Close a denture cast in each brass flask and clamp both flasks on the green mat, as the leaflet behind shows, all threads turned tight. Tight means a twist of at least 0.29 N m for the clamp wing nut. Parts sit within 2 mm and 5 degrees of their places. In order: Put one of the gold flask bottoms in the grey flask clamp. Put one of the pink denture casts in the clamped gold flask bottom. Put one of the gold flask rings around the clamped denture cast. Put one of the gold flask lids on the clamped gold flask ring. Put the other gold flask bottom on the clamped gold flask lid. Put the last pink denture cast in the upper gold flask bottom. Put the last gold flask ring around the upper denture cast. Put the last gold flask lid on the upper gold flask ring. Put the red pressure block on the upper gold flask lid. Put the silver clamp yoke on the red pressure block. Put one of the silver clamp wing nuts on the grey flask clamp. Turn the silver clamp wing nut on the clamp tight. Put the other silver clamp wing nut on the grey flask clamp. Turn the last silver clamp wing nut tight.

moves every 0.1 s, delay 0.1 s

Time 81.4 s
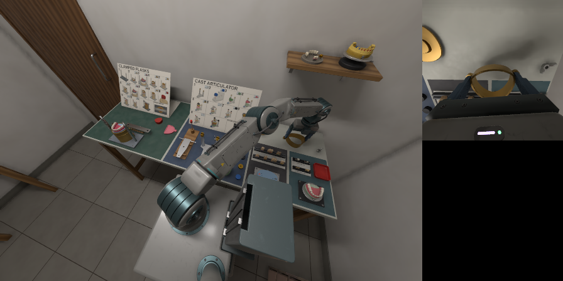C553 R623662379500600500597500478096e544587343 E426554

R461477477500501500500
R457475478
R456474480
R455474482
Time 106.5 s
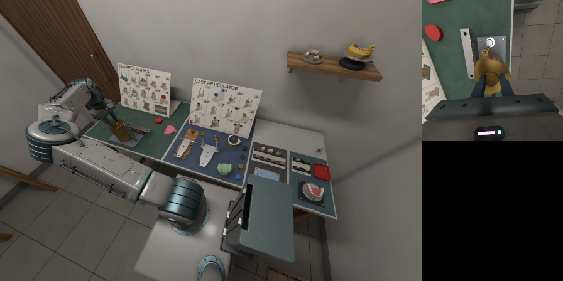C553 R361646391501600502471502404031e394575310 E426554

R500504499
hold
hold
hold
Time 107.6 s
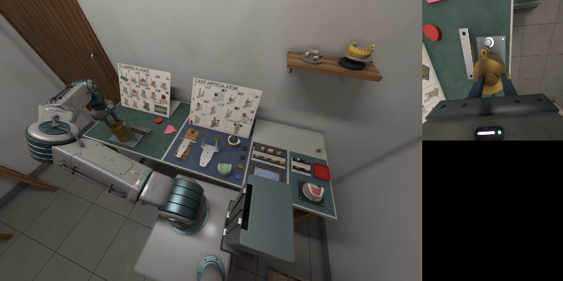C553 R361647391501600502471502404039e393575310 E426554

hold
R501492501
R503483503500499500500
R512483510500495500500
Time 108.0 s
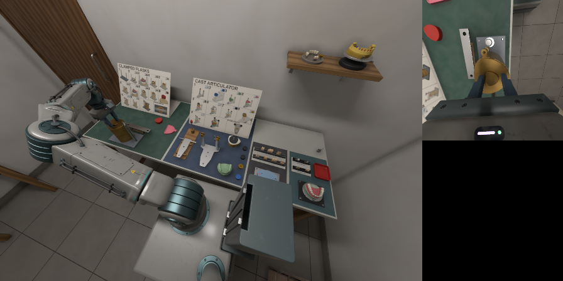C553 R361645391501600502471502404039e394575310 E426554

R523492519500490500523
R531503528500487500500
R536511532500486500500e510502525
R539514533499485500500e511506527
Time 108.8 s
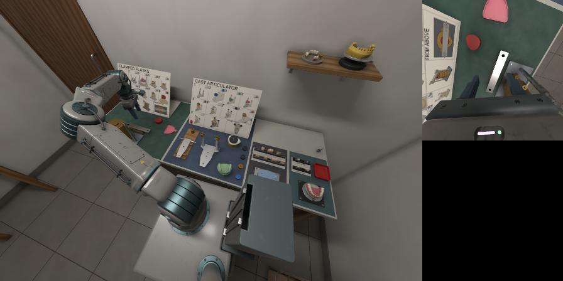C553 R388649415500600501509501400062e403574328 E426554

R537517532500485500500
R532527527500487500500
R525535521500490500500
R514535512
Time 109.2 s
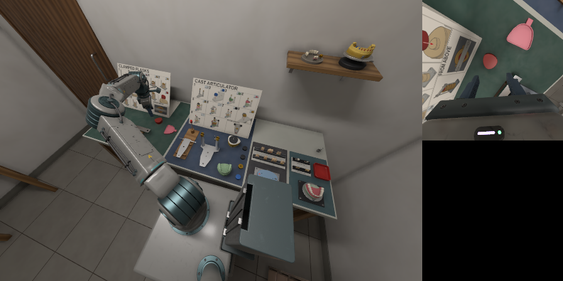C553 R403659428500600500529500404062e411579341 E426554

R505528504500498500500
R500516500
R500505500
hold
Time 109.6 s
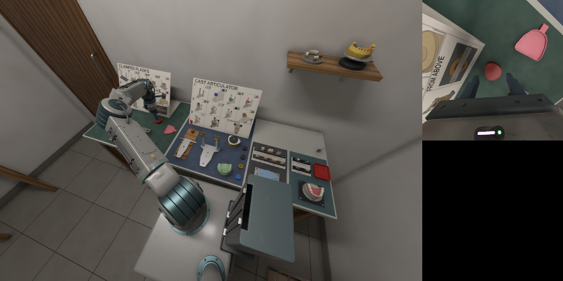C553 R405669430500600500533500405062e413585346 E426554

hold
hold
R501509499500501500500e497507500
R502518499500502500500
R501523499500502500500
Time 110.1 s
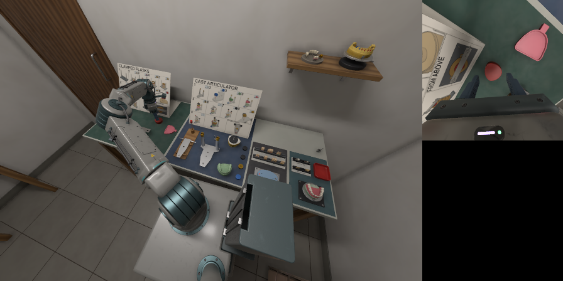C553 R405670430500600500532500405062e412586346 E426554

R501522499
R501518500
R500513500
R500507500
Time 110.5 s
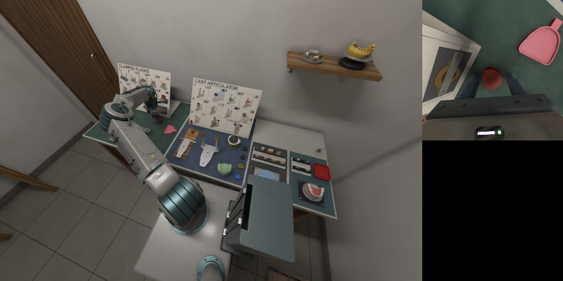C553 R406679430500600500530500405062e412591347 E426554

hold
hold
R500499500500500500460
R500499500500500500460
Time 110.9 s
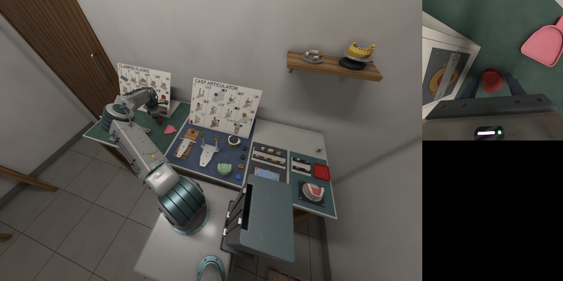C553 R406681430500600500530500405062e412592347 E426554

R500500500500500500460
R500500500500500500490
R500500500500500500490
R500500500500500500490
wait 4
R500485499
R498469498500501500500
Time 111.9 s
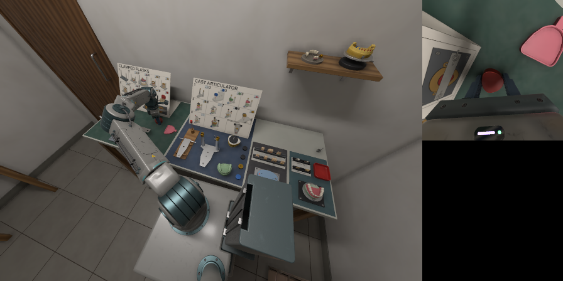C553 R406681430500600500530500405047e412592347 E426554

R494456495500503500500
R490452491500504500500e495475485
R483452485500507499500e491476480
R477455480500510499500e489478477
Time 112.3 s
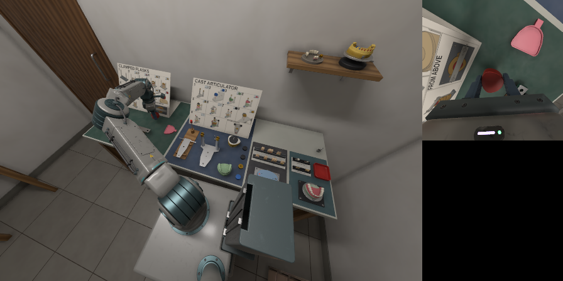C553 R404664428499600500527500404047e411583343 E426554

R471463475500512500500e487482474
R467471471500514500500
R463479468500515500500
R460485467500516500500
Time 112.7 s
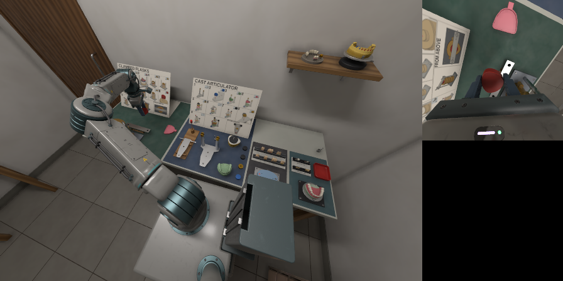C553 R392648417500600501509501400047e405574332 E426554

R459489466500517500500
R459490466500517499500
R460490466500516500500
R462492467500516500500e487503475
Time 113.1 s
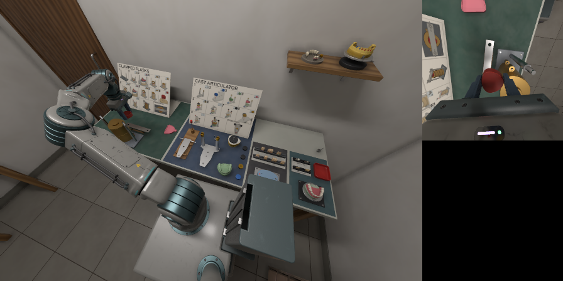C553 R374642403501600501484501401047e399572319 E426554

R471500475500512500500e488507482
R481508485500507500500
R492508494499504500500
hold
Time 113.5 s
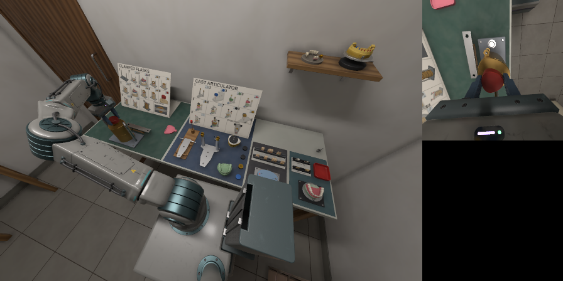C553 R362642392501600501467501405047e395574311 E426554

hold
hold
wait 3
R501501500
R501503500501499501500
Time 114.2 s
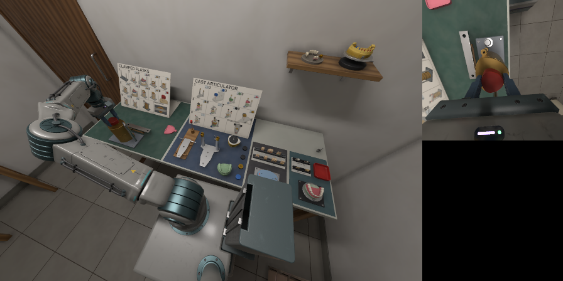C553 R361643391501600500466500406047e394574311 E426554

R501504500
R500503499
R500503500
R500504500
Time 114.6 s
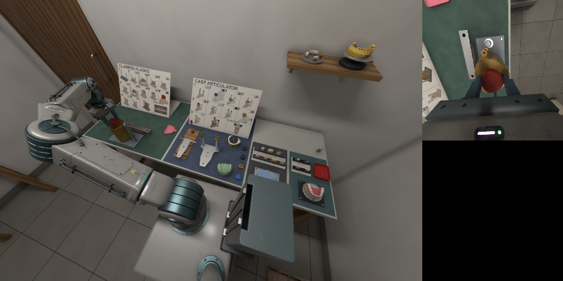C553 R361645391500600501467501406047e394574310 E426554

R500505500
R500506500
hold
hold
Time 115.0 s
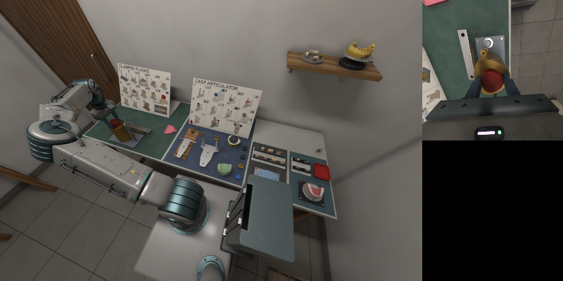C553 R361646392500600501467501406047e394575310 E426554

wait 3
R501503500500500499510
R501503500500500499509
R500502500
hold
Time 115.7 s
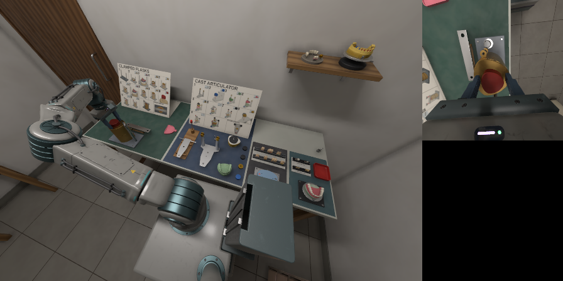C553 R361647391500600500467500406056e394575311 E426554

hold
hold
R500492501
R500483501
R501476502
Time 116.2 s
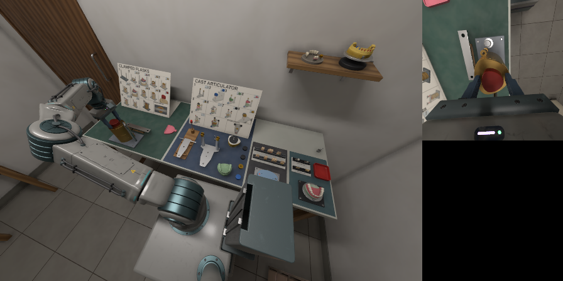C553 R361645391500600501467501406056e394575311 E426554

R503476504499500501500
R509484516496500502500
R515495528493500503490
R518508536490501503500
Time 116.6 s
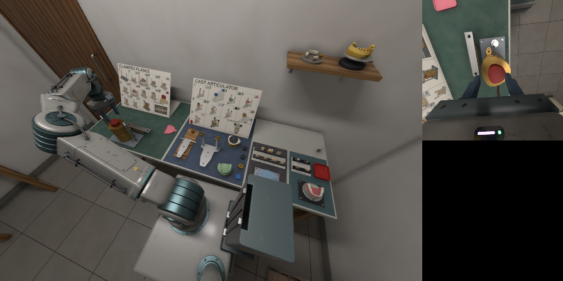C553 R364637396499600497467497406056e397571315 E426554

R519518536490501503500
R516529530492501503500e518530544
R511538522495500503500
R505545511497500502500
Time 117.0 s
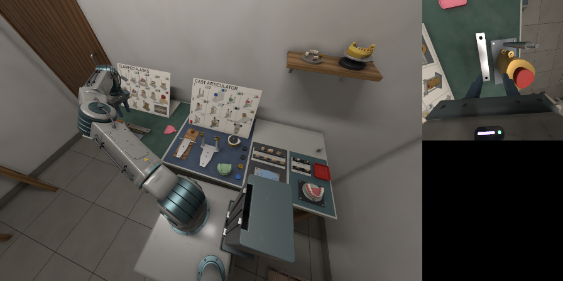C553 R371646410494599484466483408046e405581336 E426554

R502545504
R500538501
R500528500
R500515500
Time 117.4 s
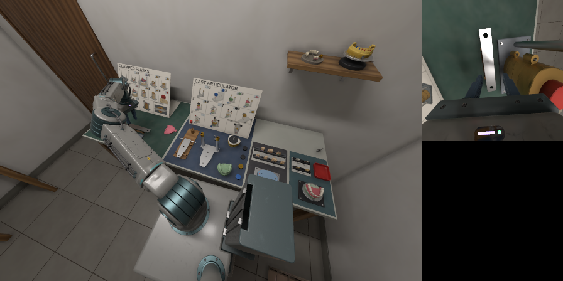C553 R372664412493598482466481408046e407591341 E426554

R500505499
hold
hold
hold
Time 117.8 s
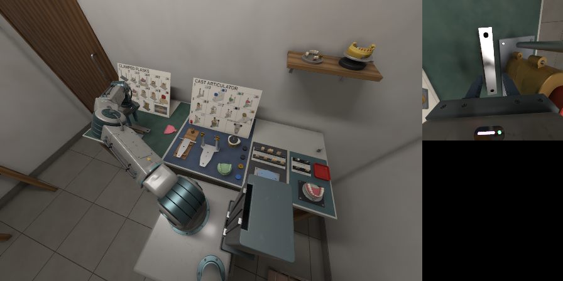C553 R372666412493598482466481408046e406592341 E426554

R501507499
R501516498
R501521498
R501521499e497512498
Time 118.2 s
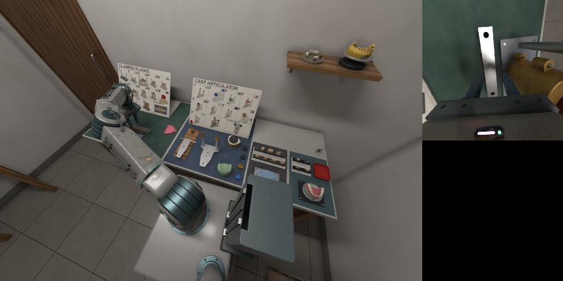C553 R372671411493598482466481408046e406593341 E426554

R500517500
R500512500
hold
hold
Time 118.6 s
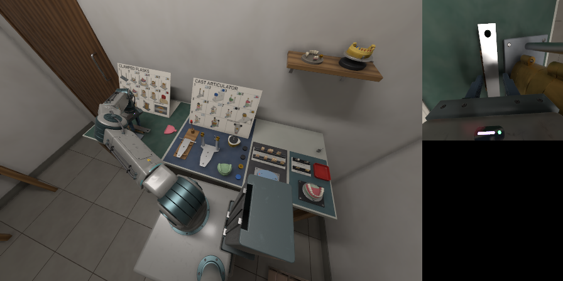C553 R372677411493598482466481408046e405598341 E426554

hold
R500500500500500500460
R500500500500500500460
R500500500500500500460
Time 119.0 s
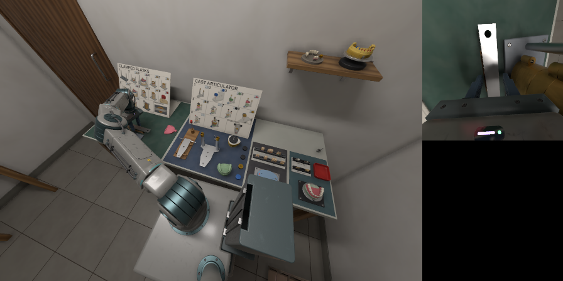C553 R372677411493598482466481408033e405598341 E426554

R500500500500500500490
R500500500500500500490
R500500500500500500490
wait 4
R500489500
R500476500
R500461499
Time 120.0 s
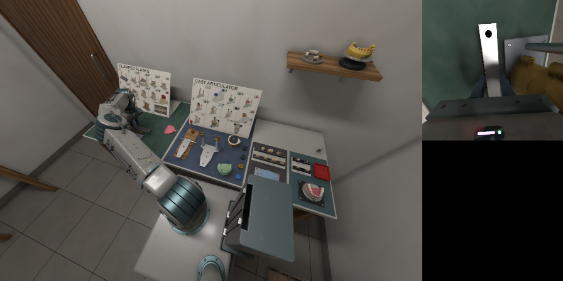C553 R373676411493598482466481408031e405597341 E426554

R500452499
R499448498
R497449496e502479495
R492451489
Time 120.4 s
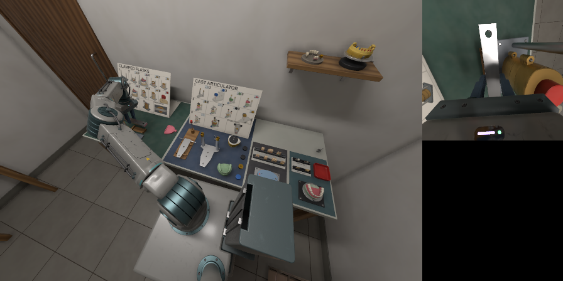C553 R372658411493598482466481408031e406587339 E426554

R486455482500499500500
R482460476
R479464472
R477469470500499499500
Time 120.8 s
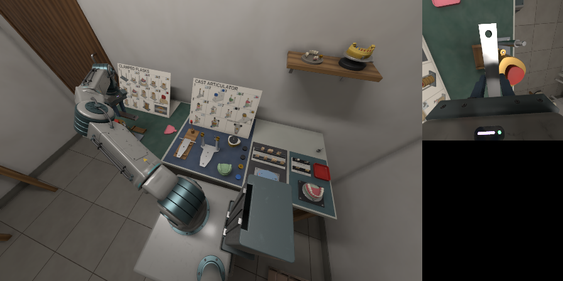C553 R367639404493598482467481408031e405578333 E426554

R478476471
R485495480
R493513490
R498514498
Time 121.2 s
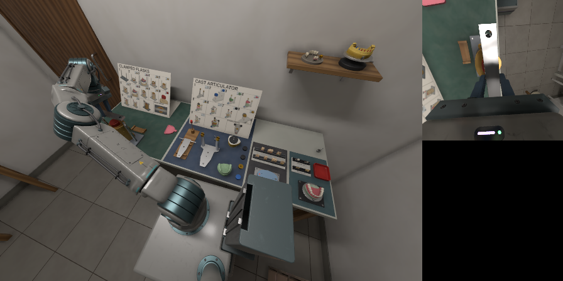C553 R358630393494598483468482407031e402572325 E426554

hold
hold
hold
hold
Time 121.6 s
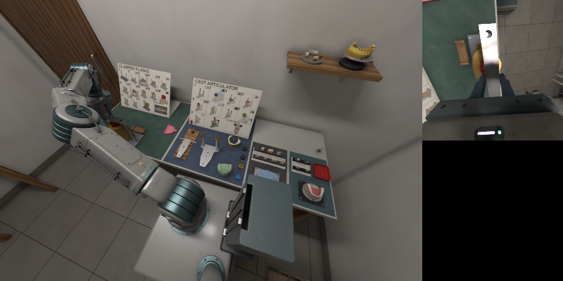C553 R357634392494598482468481407031e401573324 E426554

hold
hold
R501500501499499500500
R501501501498499501500
R501502501
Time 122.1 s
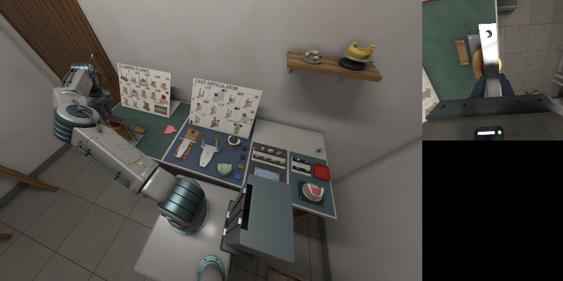C553 R357635392494598482468481407031e401574324 E426554

R501501500
R500502499
R500503500
R501504500
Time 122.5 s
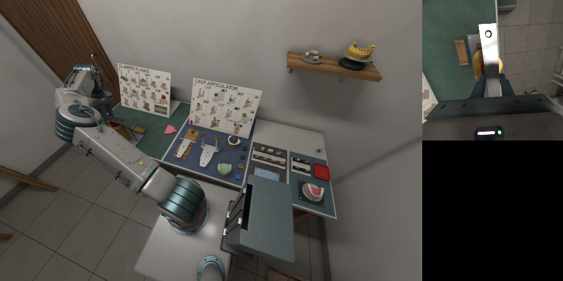C553 R358636392493598481469480407031e401574325 E426554

R501505500e497506498
R500507500e497507498
R500507500
R501507500
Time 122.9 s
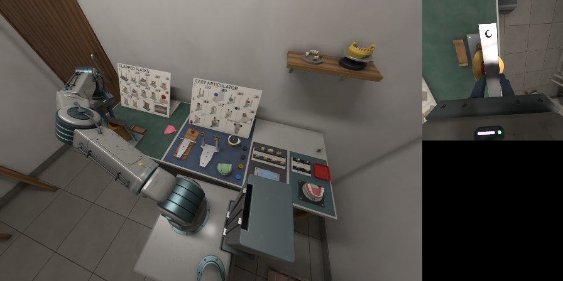C553 R358639392493598481469480407031e400576325 E426554

R501506500
hold
hold
R500503500
hold
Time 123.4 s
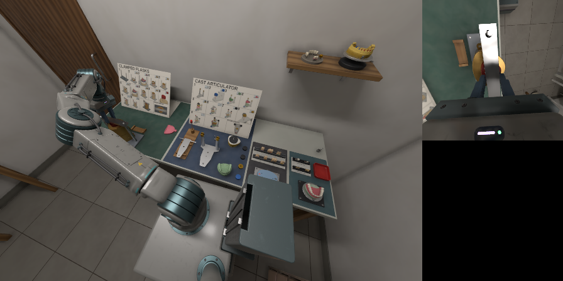C553 R357641393493598481468480407031e399577325 E426554

hold
R500504499500500500511
hold
R500505500499500500500
hold
